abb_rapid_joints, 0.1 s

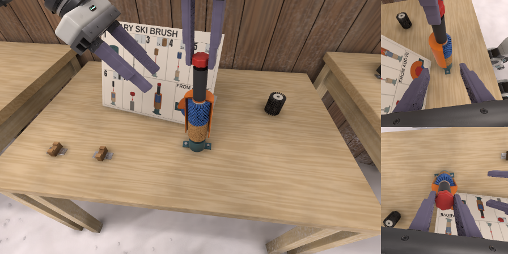R joints 126 -3 -110 54 -49 95 65, 495 25 299, 0 0 -100, 21 98 0, 35. L joints 96 51 -80 89 -56 80 130, 495 141 252, 0 -64 -77, -100 0 0, 62. Torso joints 260. Camera 148 8 486, 66 7 -75, 11 -99 0
T_ROB_R: MoveAbsJ [125.5,-3.3,-109.8,54.3,-49.1,95.1,65.4], vmax, fine, tool0;
T_ROB_R: g_MoveTo 35.2;
T_ROB_L: MoveAbsJ [96.3,51.2,-79.6,89.2,-55.8,79.5,130.1], vmax, fine, tool0;
T_ROB_L: g_MoveTo 61.8;
Set_torso [259.9];

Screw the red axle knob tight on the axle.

T_ROB_R: MoveAbsJ [127.1,-4.0,-113.1,54.1,-45.8,93.8,90.6], vmax, fine, tool0;
T_ROB_R: g_MoveTo 29.3;
